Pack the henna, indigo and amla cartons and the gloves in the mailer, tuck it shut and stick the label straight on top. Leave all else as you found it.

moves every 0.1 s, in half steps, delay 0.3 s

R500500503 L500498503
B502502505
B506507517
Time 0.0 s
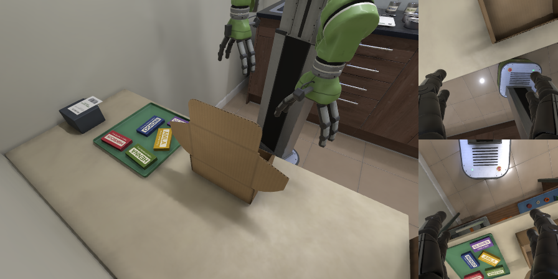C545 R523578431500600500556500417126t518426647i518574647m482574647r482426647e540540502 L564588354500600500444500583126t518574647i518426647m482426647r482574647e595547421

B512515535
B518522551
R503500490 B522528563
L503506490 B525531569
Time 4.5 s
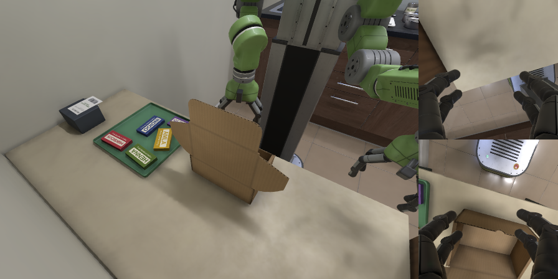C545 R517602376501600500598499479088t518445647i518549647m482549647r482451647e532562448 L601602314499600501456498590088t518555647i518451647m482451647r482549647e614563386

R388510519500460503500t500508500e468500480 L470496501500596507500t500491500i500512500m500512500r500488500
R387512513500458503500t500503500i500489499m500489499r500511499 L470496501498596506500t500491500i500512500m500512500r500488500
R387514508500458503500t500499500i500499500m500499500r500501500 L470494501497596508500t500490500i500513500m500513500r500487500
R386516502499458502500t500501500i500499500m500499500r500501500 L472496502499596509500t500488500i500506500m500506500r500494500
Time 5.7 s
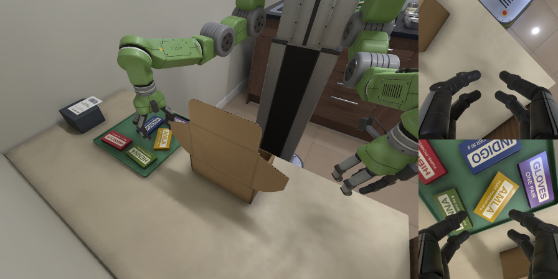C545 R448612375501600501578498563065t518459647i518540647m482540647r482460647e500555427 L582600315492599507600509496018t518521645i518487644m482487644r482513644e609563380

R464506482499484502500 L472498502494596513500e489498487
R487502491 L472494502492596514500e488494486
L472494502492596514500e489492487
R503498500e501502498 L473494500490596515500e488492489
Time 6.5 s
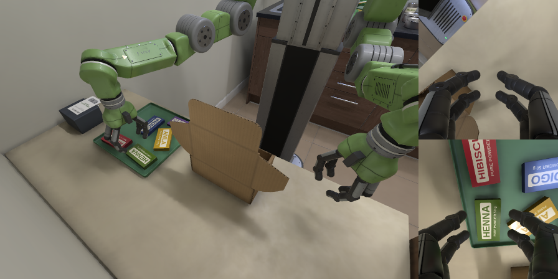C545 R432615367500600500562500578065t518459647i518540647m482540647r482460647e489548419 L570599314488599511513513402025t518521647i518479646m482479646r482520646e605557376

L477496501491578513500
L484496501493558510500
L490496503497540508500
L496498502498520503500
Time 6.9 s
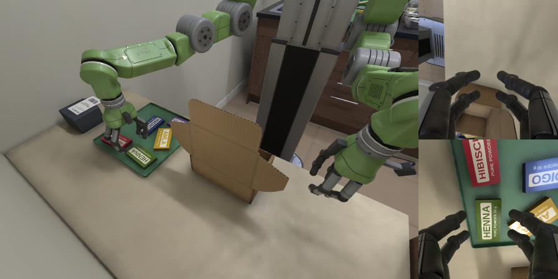C545 R432615367500600500562500578065t518459647i518540647m482540647r482460647e489548419 L563598315486598513450505413025t518521647i518479646m482479646r482521646e603559373

L499498502499506502500
hold
hold
hold
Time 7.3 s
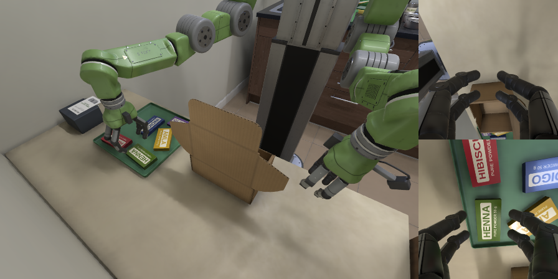C545 R432615367500600500562500578065t518459647i518540647m482540647r482460647e489548419 L561598314486598514430500428025t518521647i518479646m482479646r482521646e602559372

hold
R503498502 Le505460511
R505496503 L503498502
hold
Le505462511
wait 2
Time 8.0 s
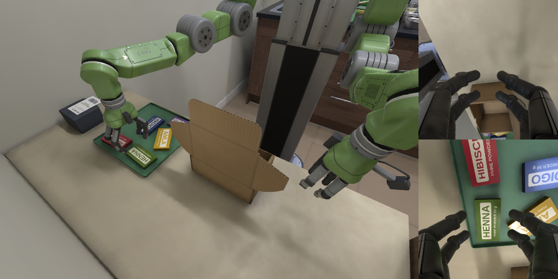C545 R432615367500600500562500578065t518459647i518540647m482540647r482460647e490549419 L562598315485598514431500428025t518521647i518479646m482479646r482521646e602559373

R500510503
R500526503
R502544504
R502554504
R502552504
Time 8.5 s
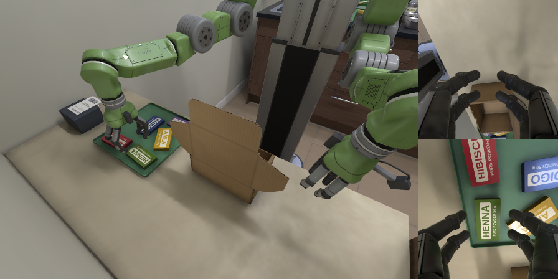C545 R432617367500600500562500578065t518459647i518540647m482540647r482460647e489549419 L562598315485598514431500428025t518521647i518479646m482479646r482521646e602559373

R503542502t500503500i500497500m500497500r500503500
R502526501t500508500i500492500m500492500r500508500
R503516502t500501500i500498500m500498500r500502500
Rt500506499i500490499m500490499r500510499
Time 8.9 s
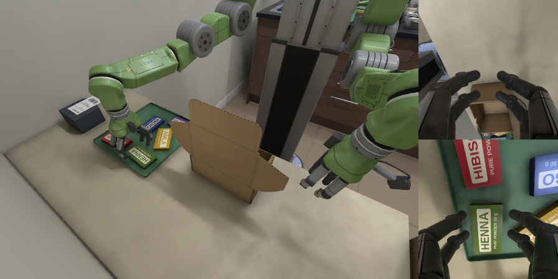C545 R432627368501600500562499578065t518459647i518540647m482540647r482460647e489553419 L562598315485598514431500428025t518521647i518479646m482479646r482521646e602559373

Rt500513497i500481496m500481496r500519496
Rt500519496i500473493m500473493r500528493
hold
hold
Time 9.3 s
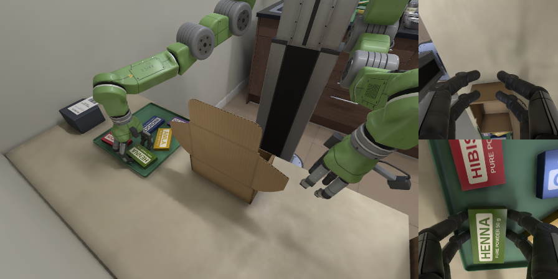C545 R432630368500600500562500578054t518465646i518534646m482534646r482464646e489554419 L562598315485598514431500428025t518521647i518479646m482479646r482521646e602559373

R502490501
R503478502
R513464506
R528456515
R550452526500498500500
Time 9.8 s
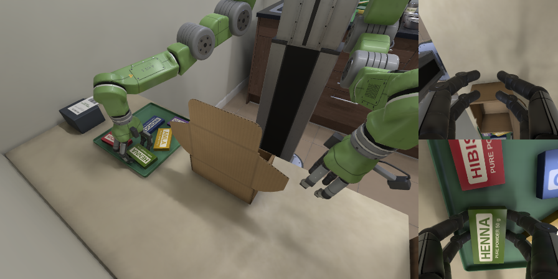C545 R432629368500600500562500578052t518466646i518533646m482533646r482466646e489554419 L562598315485598514431500428025t518521647i518479646m482479646r482521646e602559373

R569454534
R585460543500496500500
R594462545
R596464541502496497500
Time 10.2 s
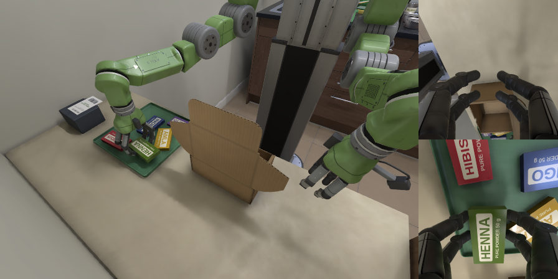C545 R441620372499600499562501579052t518466646i518533646m482533646r482466646e498556426 L562598315485598514431500428025t518521647i518479646m482479646r482521646e602559373

R596462531
R596462514502498497500
R598464496501496498500
R598468476
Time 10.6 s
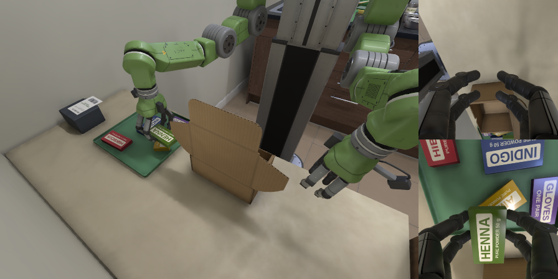C545 R458613380499600499560501580052t518466646i518533646m482533646r482466646e513559437 L562598315485598514431500428025t518521647i518479646m482479646r482521646e602559372

R596474462502496497500
R593484449
R593492441501496498500
R591500437
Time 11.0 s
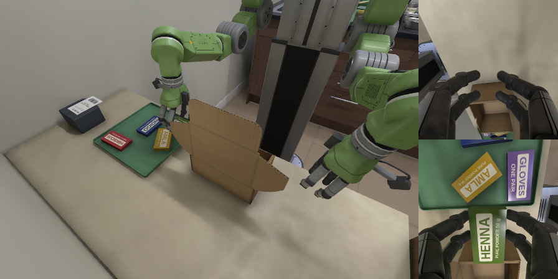C545 R477606378499600499558501581052t518466646i518533646m482533646r482466646e522558440 L562598315485598514431500428025t518521647i518479646m482479646r482521646e602559372

R588504435 L500498503
R579510438
R568512443498498499500
R550510457
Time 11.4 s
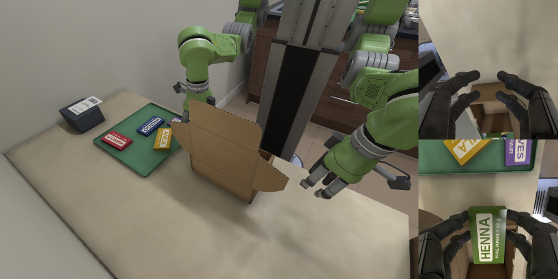C545 R498605364499600501556500583052t518466646i518533646m482533646r482466646e525558434 L562598315485598514431500428025t518521647i518479646m482479646r482521646e602559373

R533506472
R516502487
hold
hold
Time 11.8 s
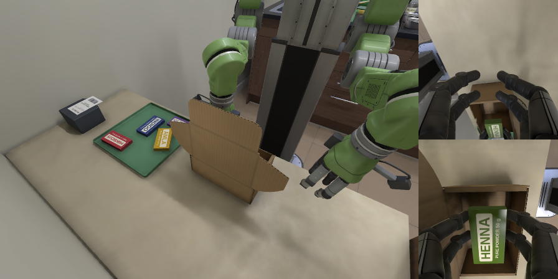C545 R508607354499600501556500583052t518466646i518533646m482533646r482466646e527559427 L562598314485598514431500428025t518521647i518479646m482479646r482521646e602559373

hold
hold
R499500502
hold
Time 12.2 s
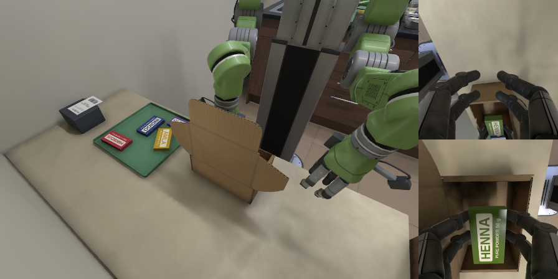C545 R509607353500600500556500583052t518466646i518533646m482533646r482466646e528560427 L562598315485598514431500428025t518521647i518479646m482479646r482521646e602559373

R498500503
hold
hold
hold
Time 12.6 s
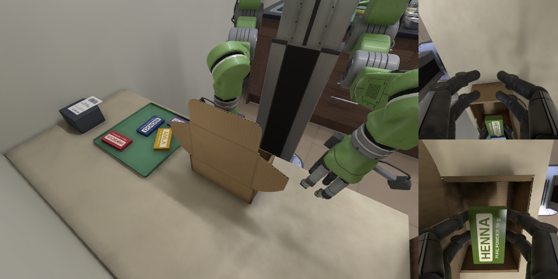C545 R509608353500600500556500583052t518466646i518533646m482533646r482466646e528560427 L562598315485598514431500428025t518521647i518479646m482479646r482521646e602559373

R499510502
R499526502
R500546503
R500560503
R500568503
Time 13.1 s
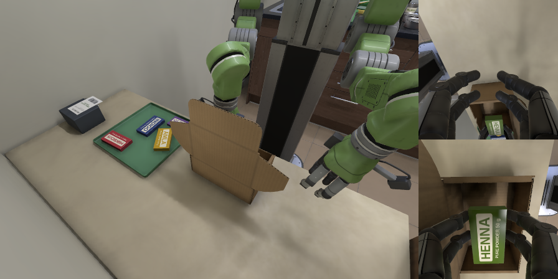C545 R509609353500600500556500583052t518466646i518533646m482533646r482466646e527561427 L562598315485598514431500428025t518521647i518479646m482479646r482521646e602559373

R499566502
R499554502
R499542504t500512498i500482496m500482496r500519496
R500526503t500504499i500494499m500494499r500507499
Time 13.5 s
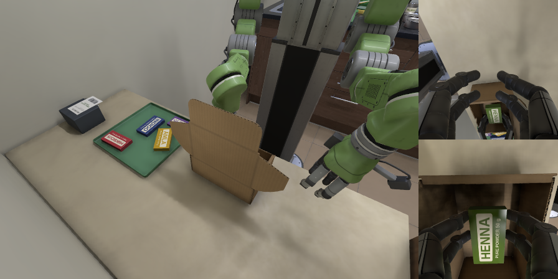C545 R509622353500600501556500583052t518466646i518533646m482533646r482466646e528567428 L562598315485598514431500428025t518521647i518479646m482479646r482521646e602559373

R500514503t500499500i500501500m500501500r500499500
Rt500499500i500501500m500501500r500499500
R500500503t500498500i500501500m500501500r500498500
R500500503t500498500i500502500m500502500r500498500
